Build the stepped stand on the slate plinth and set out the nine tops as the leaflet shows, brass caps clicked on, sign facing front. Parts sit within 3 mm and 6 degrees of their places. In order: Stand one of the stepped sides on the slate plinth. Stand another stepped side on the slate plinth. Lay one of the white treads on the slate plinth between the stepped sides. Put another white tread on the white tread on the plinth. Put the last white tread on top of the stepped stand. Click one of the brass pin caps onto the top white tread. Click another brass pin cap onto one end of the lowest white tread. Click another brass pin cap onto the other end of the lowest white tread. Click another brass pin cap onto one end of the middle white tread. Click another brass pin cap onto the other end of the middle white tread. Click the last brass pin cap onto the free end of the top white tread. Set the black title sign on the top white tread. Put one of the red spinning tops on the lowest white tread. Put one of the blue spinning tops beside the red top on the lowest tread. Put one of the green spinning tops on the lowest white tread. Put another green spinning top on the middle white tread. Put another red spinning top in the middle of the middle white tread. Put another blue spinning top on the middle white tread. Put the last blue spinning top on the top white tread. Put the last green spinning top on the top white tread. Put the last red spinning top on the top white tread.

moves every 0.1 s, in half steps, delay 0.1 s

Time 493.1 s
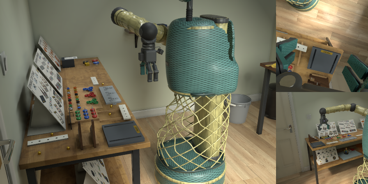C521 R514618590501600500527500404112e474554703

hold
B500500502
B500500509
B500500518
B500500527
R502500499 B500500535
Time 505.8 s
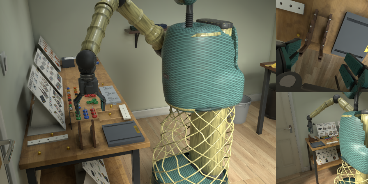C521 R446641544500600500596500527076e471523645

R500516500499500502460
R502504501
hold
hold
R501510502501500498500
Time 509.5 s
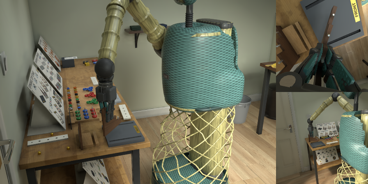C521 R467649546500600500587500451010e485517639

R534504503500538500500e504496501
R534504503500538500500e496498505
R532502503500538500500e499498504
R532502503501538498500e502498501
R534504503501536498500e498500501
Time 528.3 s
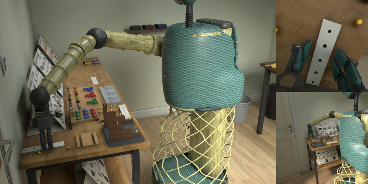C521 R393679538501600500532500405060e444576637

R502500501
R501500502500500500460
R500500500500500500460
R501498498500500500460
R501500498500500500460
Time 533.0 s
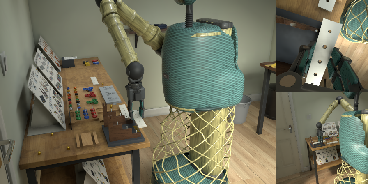C521 R497662578500600500596500527040e458525660

hold
hold
R491500495
R480502488
R472504482501500498500
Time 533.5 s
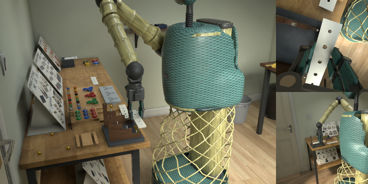C521 R495662576500600500596500527040e457526660

R470506481
R480510488e485518500
R493516496
R500520500
R502522501
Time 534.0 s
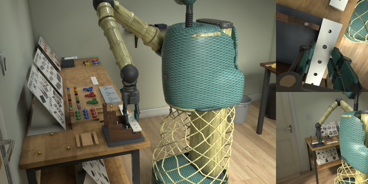C521 R491666574501600501596499527040e454531658

R500522500
R500518500
R500510500
hold
hold
R500502500500500500514
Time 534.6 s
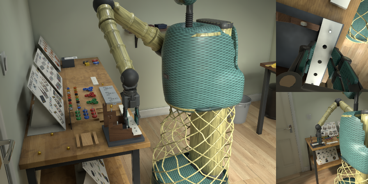C521 R491669574501600501596499527040e455532656

hold
hold
hold
R500492500
R500478500
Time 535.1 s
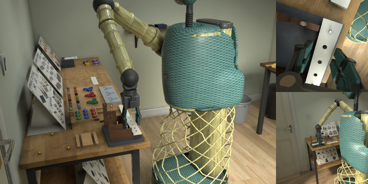C521 R491669574501600501596499527054e455532656

R501458504e496482528
R498438514498502499500e495474546
R490438535500502500506
R485456560500502500500
R481482582e487474577
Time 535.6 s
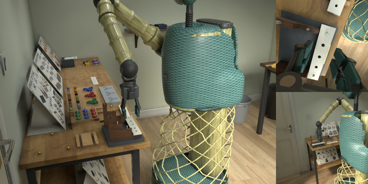C521 R489656579500600500596500526059e454524670

R477500597500502500500e484482581
R475510603502504501500e486486581
R475512603502504501500
R476514601
R475514603502504501500e491490585
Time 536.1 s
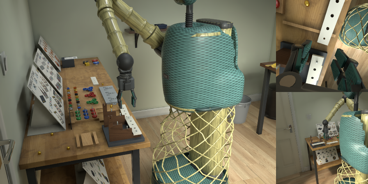C521 R483657606500600499597500524060e451519693

R480524588e488500565
R486540567502502501500
R491546539
R496540513
R499526502
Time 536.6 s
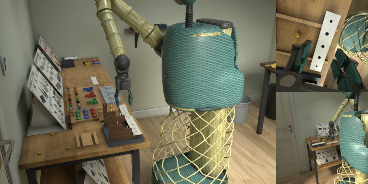C521 R479666624500600500598500522060e448521700

hold
R502502501
hold
hold
R501514498
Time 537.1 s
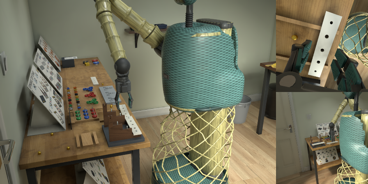C521 R479669624500600500598500522060e448521698

R502528499e489516480
R502534501e487520478
R499530502e492514477
R502518501e496506484
Re500502494
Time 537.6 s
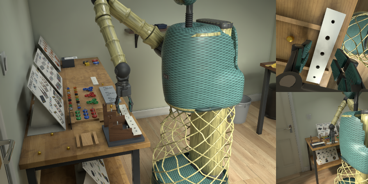C521 R479676624500600500598500522060e446525692

hold
R500498500500500500460
R500500500500500500460
R500500500500500500460
R500500500500500500460
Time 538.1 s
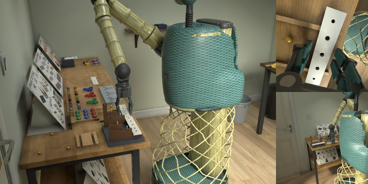C521 R479676624500600500598500522039e446525692

R500500500500500500490
R500500500500500500490
R500498500500500500490
R502488501
R502472499
R503450490
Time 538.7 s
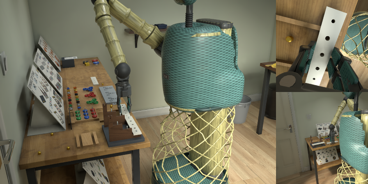C521 R479673624500600500598500522039e447523694

R502434480e513478537
R507434454e510486515
R511448430501498498500e508494479
R513464410500496500500e508500448
R515476402500496500500e506508435
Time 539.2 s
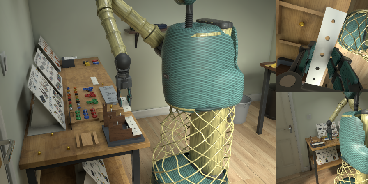C521 R481658610500600501597500523039e450520693

R515480402e507512429
R513480402498496499500e507512431
R514482404e508514434
R514484406498498499500e512516435
R512486420498498499500e511514445
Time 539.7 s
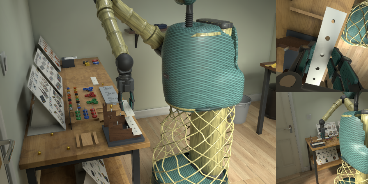C521 R485653583500600501597499526039e453524674

R510492441498496501500e508512457
R505506466
R502516486
hold
R500502500
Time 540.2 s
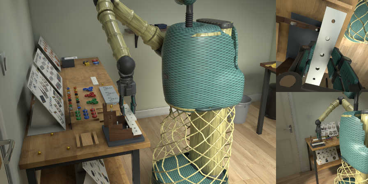C521 R487654574500600500596500528039e454526666

hold
hold
R493502490
R486502477501502498500
R479504465
R474506460
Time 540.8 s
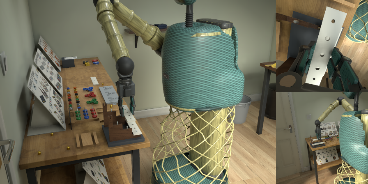C521 R484655571501600500596499527039e453529664

R483512472
R493518488e493516488
R499520498
R500520500
R502522501
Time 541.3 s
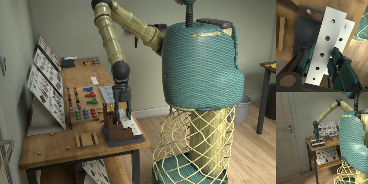C521 R481659566501600500596499527039e452533660

R502520499
R500512500
hold
hold
R500502500
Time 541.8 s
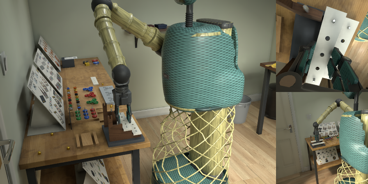C521 R481662566500600500596500527039e452533659

R500502500500500500514
hold
hold
hold
R500498500
R500486500
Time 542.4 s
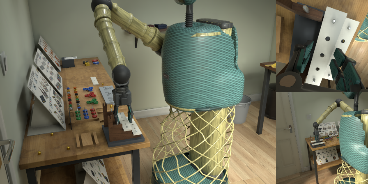C521 R481662566500600500596500527054e452533659

R499468502
R497444510500504500500e501478534
R494430521500508500507
R486444544500518500500
R479470567501530498500
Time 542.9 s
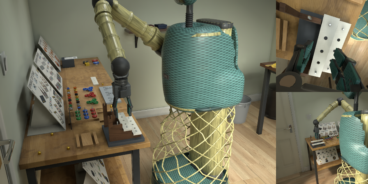C521 R480650569500600500597500522060e453526669

R473492584501536498500e499468572
R468504593500540500500e499470572
R467510597500542500500e505470572
R469510595502540501500e507470571
R469510597502540501500
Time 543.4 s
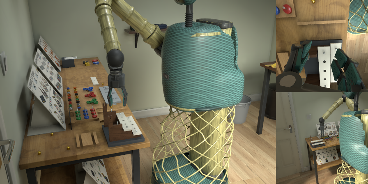C521 R472649593501600499599499486061e454517689

R467510597502542501500
R469510597502542499500e514476570
R469508597501540498500e513480574
R469510597500540500500e516480569
R469508595502542501500e520480564
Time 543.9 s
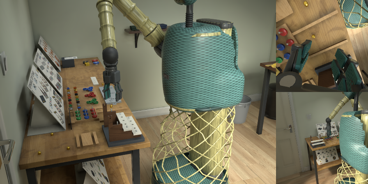C521 R463652620501600499586498449061e458510709

R469508595502542501500e522482562
R467510595502540501500e524482563
R467510597502540501500e525484561
R469508597502542501500e527486559
R469508595502542501500e528488558
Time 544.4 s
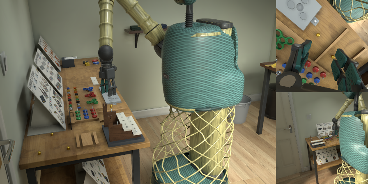C521 R454655647501600499559498420061e464506728

R469510597504542501500e526490555
R467510597504540501500
R467510597502540501500
R467508597502542501500e530492550
R467508597502542501500e528496549
